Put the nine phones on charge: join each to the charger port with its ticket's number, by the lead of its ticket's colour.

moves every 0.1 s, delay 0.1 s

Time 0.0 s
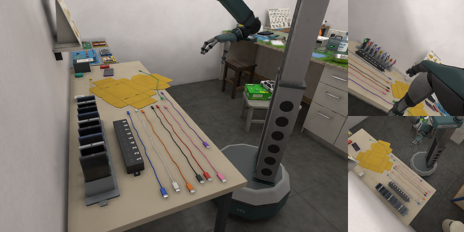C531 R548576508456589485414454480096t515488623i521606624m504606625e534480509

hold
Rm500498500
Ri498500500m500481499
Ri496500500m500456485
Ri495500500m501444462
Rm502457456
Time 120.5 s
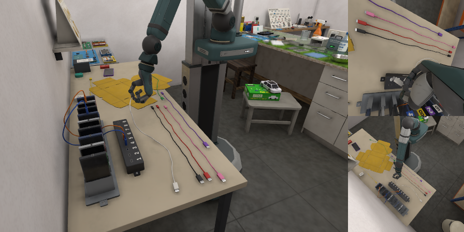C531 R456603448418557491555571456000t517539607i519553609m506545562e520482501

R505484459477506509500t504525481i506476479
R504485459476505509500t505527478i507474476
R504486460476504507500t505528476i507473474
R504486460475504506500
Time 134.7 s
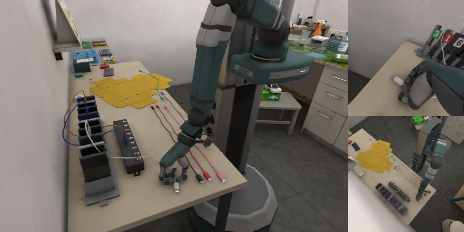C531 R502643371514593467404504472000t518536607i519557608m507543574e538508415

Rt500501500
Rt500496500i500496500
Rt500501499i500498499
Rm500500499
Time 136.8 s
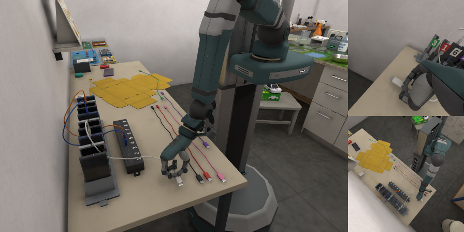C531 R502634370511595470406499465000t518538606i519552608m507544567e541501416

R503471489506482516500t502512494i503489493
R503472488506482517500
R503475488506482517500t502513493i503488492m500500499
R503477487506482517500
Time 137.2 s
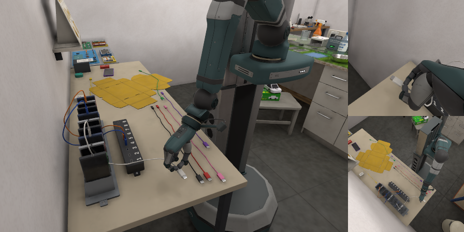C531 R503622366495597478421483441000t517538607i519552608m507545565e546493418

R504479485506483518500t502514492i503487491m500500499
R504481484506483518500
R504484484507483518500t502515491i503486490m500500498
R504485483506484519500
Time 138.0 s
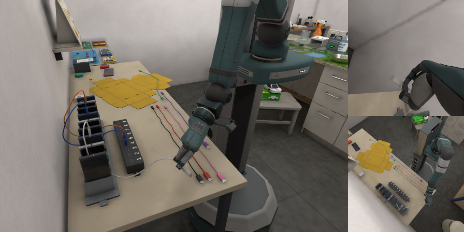C531 R504606352448583482479467408000t517538607i519552609m507545563e555488415

R504491481506487521500
R504491480505487522500t503518488i504483487
R503490480505488522500t503520487i504482486
R504491481506489522500t503518488i504483487
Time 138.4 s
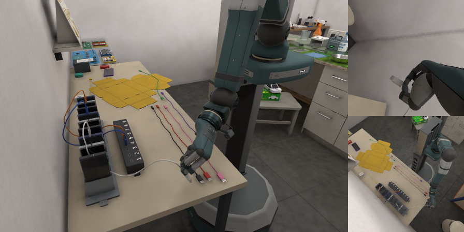C531 R505601343428565476508473404000t517538607i519552609m507545563e557490411

R504491481506489523500
R503491480505490523500
R503492481505491522500t503517490i504484489
R502493483504493520500t503519487i504482486
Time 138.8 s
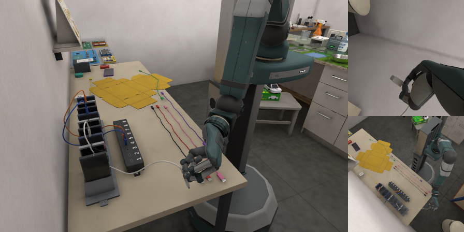C531 R505597336415543469527485405000t517538607i519552609m507545563e558493408

R502495487503495516500t502516490i503485489m500501499
R501495490502496512500t502515491
R501497495501498507500
hold
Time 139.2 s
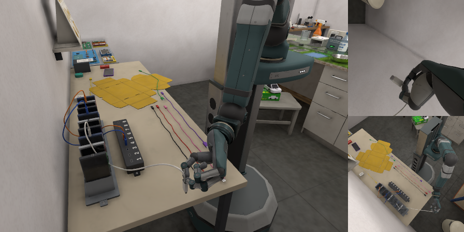C531 R506593329410522463537499407000t517538607i519552609m507546562e559497405

hold
hold
B498500500
B492500500
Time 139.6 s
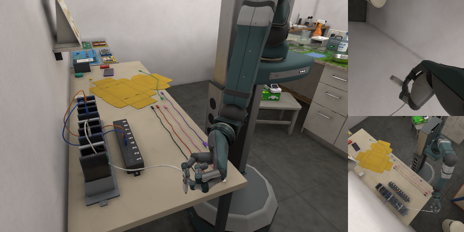C531 R506593329410521463538499407000t517538607i519552609m507546562e559497405

B483500500
B473500500
B465500500
B457500500
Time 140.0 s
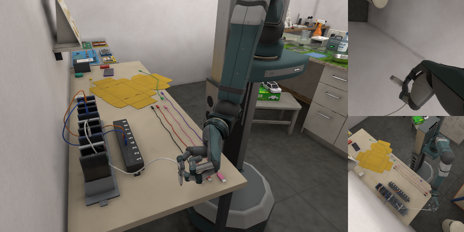C531 R502593339410521463538499407000t517538607i519552609m507546562e555497415

B450500500
B444500500
B439500500
B435500500
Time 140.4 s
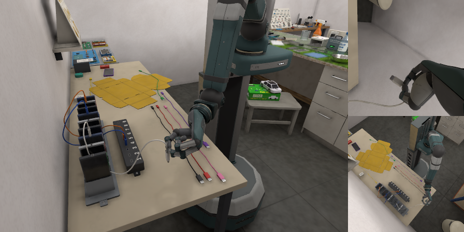C531 R494593358410521463538499407000t517538607i519552609m507546562e548497430

B432500500
B430500500
B430500500
B431500500
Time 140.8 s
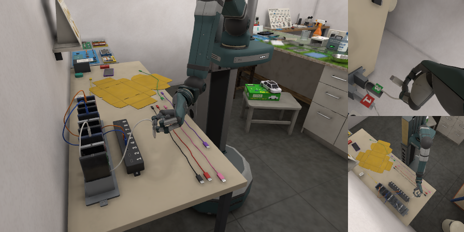C531 R482593385410521463538499407000t517538607i519552609m507546562e537497457

B433500500
B436500500
B440500500
B445500500
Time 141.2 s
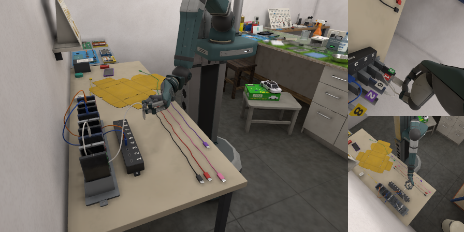C531 R471593411410521463538499407000t517538607i519552609m507546562e526497484

B451500500
B459500500
B467500500
B476500500
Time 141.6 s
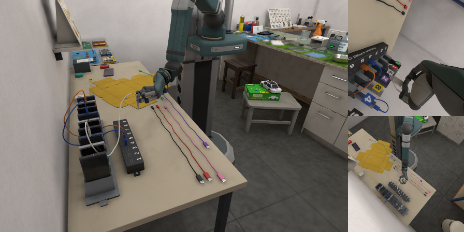C531 R463593431410521463538499407000t517538607i519552609m507546562e516497507

B484500500
hold
hold
hold
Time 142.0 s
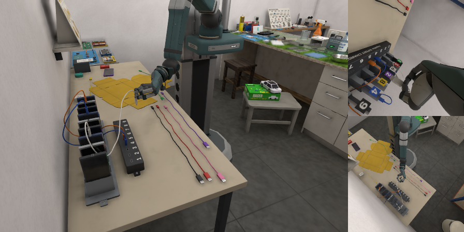C531 R462593435410521463538499407000t517538607i519552609m507546562e514497511

hold
hold
hold
hold
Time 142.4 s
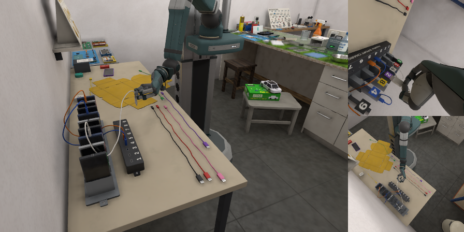C531 R462593435410521463538499407000t517538607i519552609m507546562e515497511

R491512494500501500500
R480524487501502500500
R473534481t502517489i503484488m500500501
R472538480501502500500t503519487i504482485
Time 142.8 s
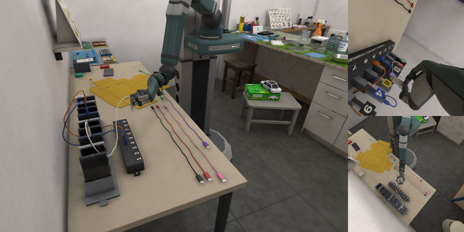C531 R454602430409521465536500407000t517538607i519552609m507546562e511507507

R478539484t504522485i505479483
R485536488500501499500t504524482i505477480
R492527492t505527479i507476477
R497518496t505529476i507474474
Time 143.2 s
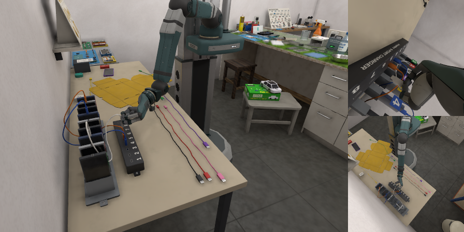C531 R447616425408522467534500406000t517539607i519552609m507546563e507520504

R500509498t505527478i507475476
Rt504524482i506477480m500500499
Rt504521485i505480483m500501497
Rt503518489i504483487
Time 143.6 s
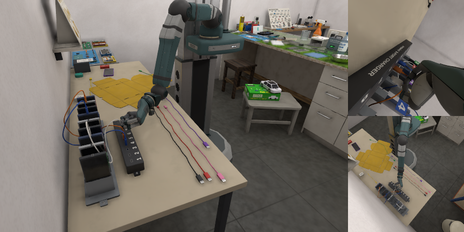C531 R447619424408522467534500406000t517539607i519553609m507546562e506526503

Rt502515490i503485489m500500499
Rm500499501
R500501501
R500503501
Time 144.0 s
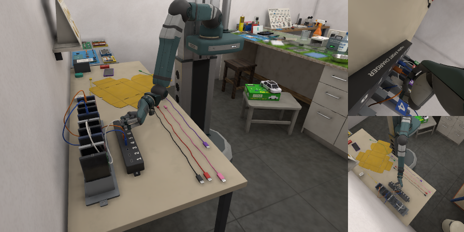C531 R447619424408522467534500406000t517539607i519553609m507546561e506526503

R500504501
R500504501
R500504501
R500504500i503485489m500500501
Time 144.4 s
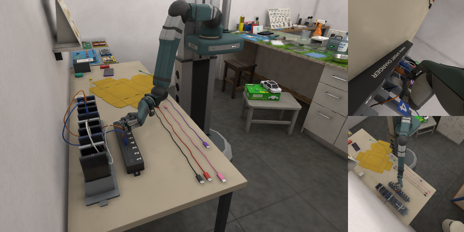C531 R447621424408522467534500406000t517539607i519553609m507545561e506527503

R500504500
R500504500
Rt503517489i504483487
R500503500501500500500t504519487i505481485
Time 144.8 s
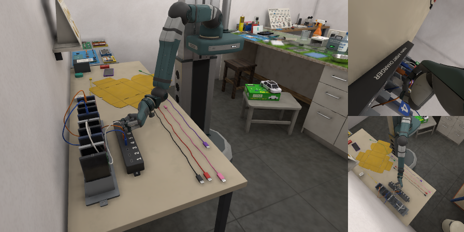C531 R447622424408522467534500406000t517539607i519553609m507545562e506528503

Rt504522484i505479482
Rt505524482i506477480
R500502501t506528477i507474475
R500500500t506529476i507473474
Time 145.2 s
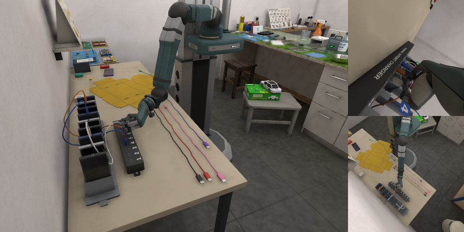C531 R447622424408522467534500406000t517539607i519553609m507545562e506528503

R500497500
R501497499
Rt505526479i506475477
Rt505523483i506477481m500500498
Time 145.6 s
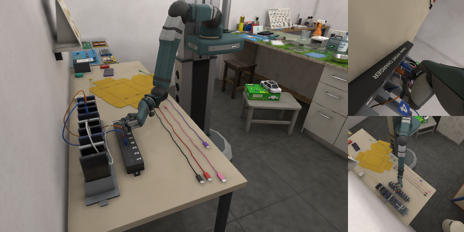C531 R447621424408522467534500406000t517539607i519553610m507545562e506527503

Rt504519486i505480484m500501498
R500501500t503516490i504484488
R500503500t503515490m500500501
R500504500
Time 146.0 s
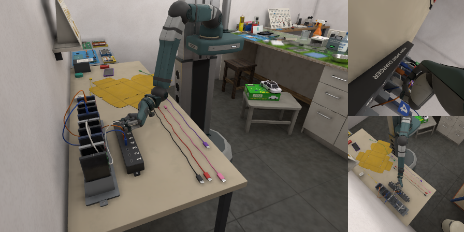C531 R447622424408522467534500406000t517539607i519553610m507546560e506528503

R500504500
hold
Rt503518488i504482486m500499501
Rt504521485i505479483
Rt505524482i506477480
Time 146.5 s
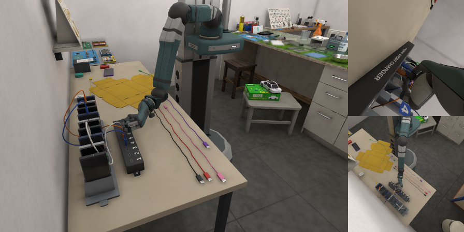C531 R447622424408522467534500406000t517539607i519553609m507545562e506529503

Rt506527478i507474476
R500505501t506529475i507473473
R501508501
R501511502
R501512502
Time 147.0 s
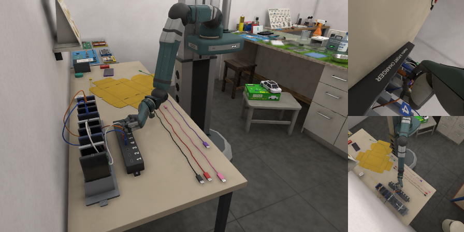C531 R447623424408522467534500406000t516540607i519553609m507545562e506530503

R501512502
R501512502
hold
R501512501
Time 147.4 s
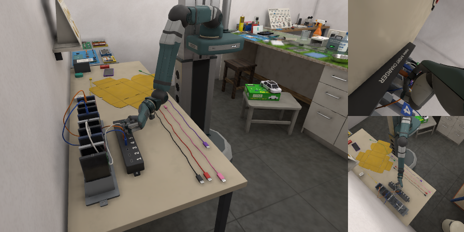C531 R447624424408521467534499406000t515540607i519553610m507545562e506531503

hold
hold
R500506501501500500500
R500501501t508528477i508472474
R500500500t506521484i505479481m499500503
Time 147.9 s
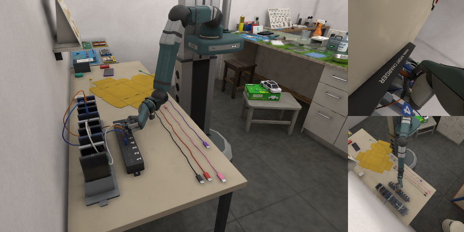C531 R447624424408522467534499406000t515540607i519553610m507545562e506531503

Rt504505496i502495493m499499506
Rt502494500i499507498m499499511
Rt502491501i498510498
Rt502490501i498510499m500500506
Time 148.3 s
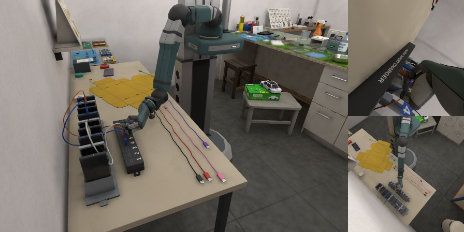C531 R447624424408522467534500406000t516539606i520554608m506544568e506530503

R500499500t501494500i499506500
Ri499503501
Rt500501500i500500501
R502500502i500499501
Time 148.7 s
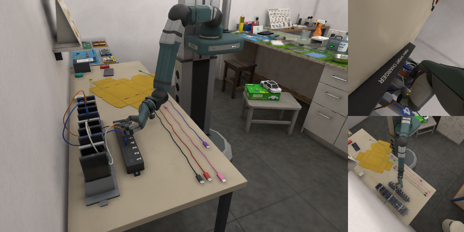C531 R447624424408522467534500406008t518530606i518563607m506544574e506530503

R506499504
R514494511500499500500
R521488519502499500500
R523484531509498500500
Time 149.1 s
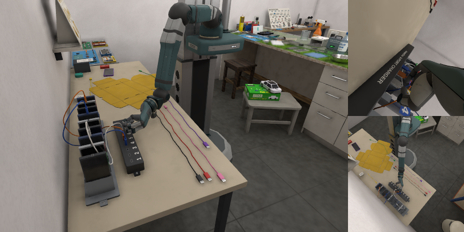C531 R451623428409522466535500406006t518532607i518562608m506543574e507524503

R521482539517498500500
R512484542523498499500
R504487543527498499500
R499488542528497498500
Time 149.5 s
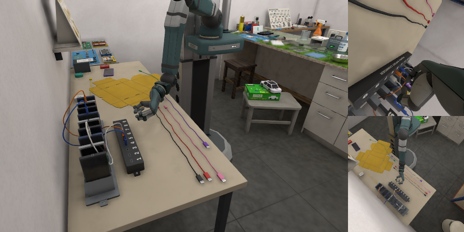C531 R459616442409529469538520410006t518532607i518562608m506543574e509508507

R498488542528496496500
R498489543528496495500
R498490543528494494500
R498491543528493492500
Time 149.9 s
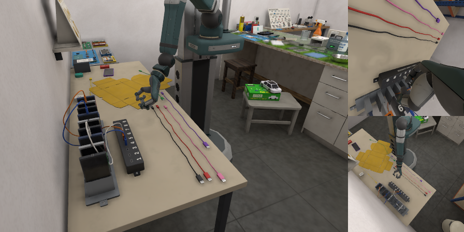C531 R459612460412543478544553427006t518532607i518562608m506543574e511490518

R497493544527493491500
R497495544526493489500
R497498544525492487500
R496500544524492486500
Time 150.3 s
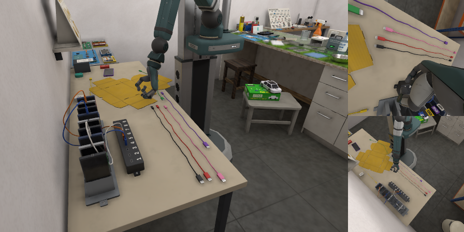C531 R459610481422561490560570462006t518532607i518562608m506543574e511480529

R496502545522491484500
R496505546521491482500
R496507545520492480500
R496508545518493478500
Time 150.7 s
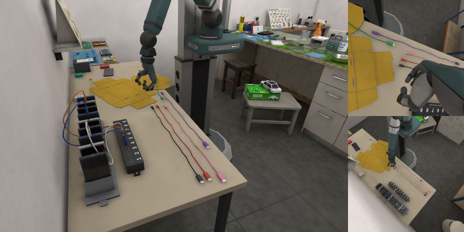C531 R458611498436577501576564490006t518532607i518562608m506543574e507481532

R497509544515493477500
R498509542512494476500
R498508538510495477500
R498507529507497481500
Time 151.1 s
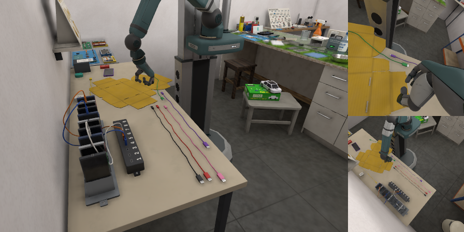C531 R457615517463592515593536511006t518532607i518562608m506543574e496489535

R499505520504499486500
R501503510502500493500
R501501502501500498500
R501500499
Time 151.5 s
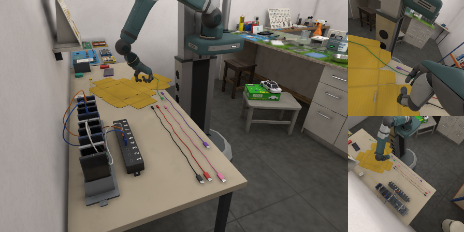C531 R457618527482596521598515515006t518532607i518562608m506543574e488496537

hold
B501500500
B508500500
B522500500
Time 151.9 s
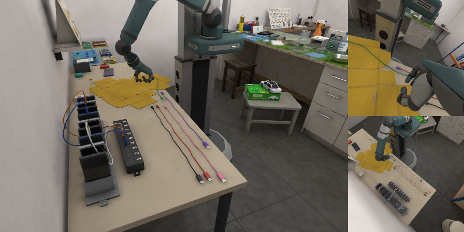C531 R458618527482596521598515515006t518532607i518562608m506543574e489496536

B538500500
B549500500
B555500499
B556500499
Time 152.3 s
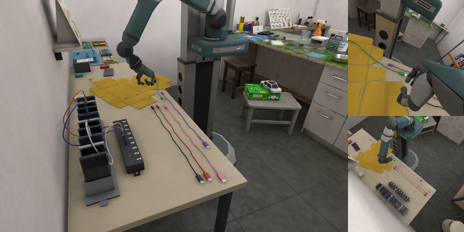C531 R463618514482596521598515515006t518532607i518562608m506543574e494496524

B552500499
B543500500
B530500500
B514500500
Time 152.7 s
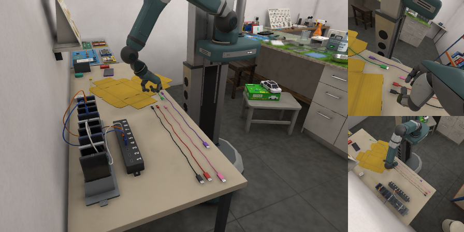C531 R472618493482596522598515515006t518532607i518562608m506543574e502496503

hold
hold
R499511504498498500500 B501500500
R500524505496496500500
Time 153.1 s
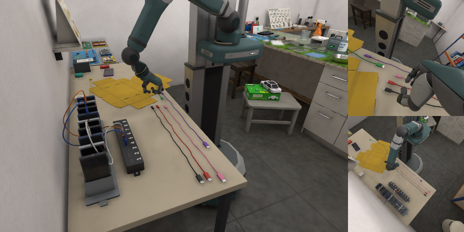C531 R473618491482596521598515515006t518532607i518562608m506543574e504496500

R499533507495494500500
R498536508495494499500
R499534506496496500500
R500529503498498501500
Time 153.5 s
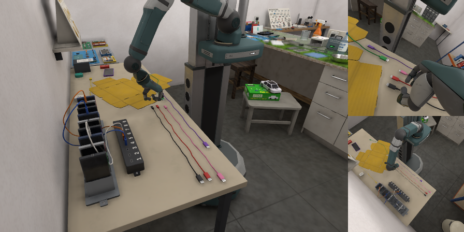C531 R472632493482598513596515522006t518532607i518562608m506543574e498506500

R500522501499499500500
R500517500
R500511500
R500507500
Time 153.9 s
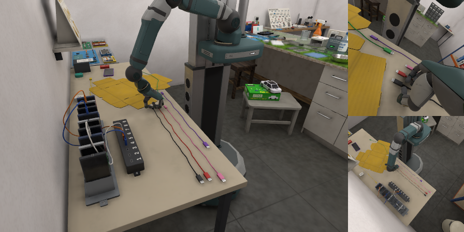C531 R472642493482598512596515523006t518532607i518562608m506543574e496511499

R500505500
hold
hold
hold
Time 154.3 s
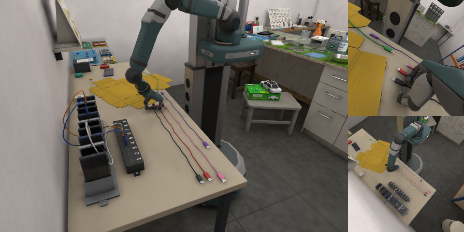C531 R472642493482598512596515523006t518532607i518562607m506543574e496512499

R500503499
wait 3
Ri500501502
hold
hold
R501503499
R502503498t499505500i500496501
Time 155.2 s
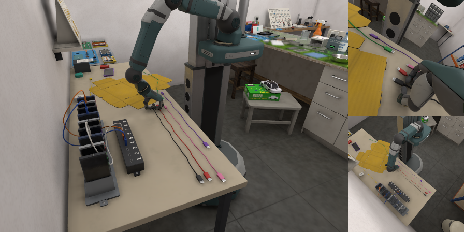C531 R472642493483598512596514523006t518532607i518562608m506543574e496512499

R502503498
Ri501496500
Rt500502500i500495500
hold
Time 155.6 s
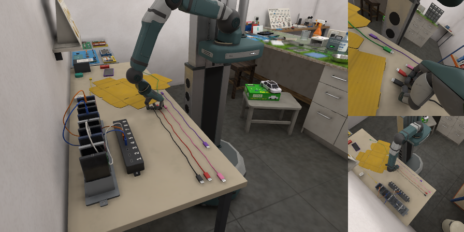C531 R473642493482598512596514523000t517536607i519558608m506543574e496512499

Rt500501499i500495500
Rt500502500i500499500
Rt500502500i500501500
Rt500504500i500501500
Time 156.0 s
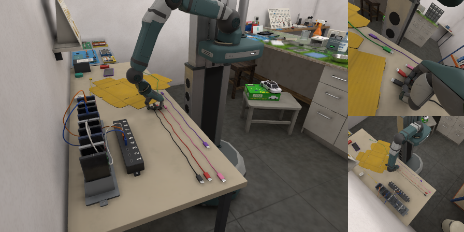C531 R473642493482598512596515523000t517538607i519556608m506543574e496512499

Rt500504500
Rt501504500
Rt501501500
R500502499t501503497i501496498m500500499
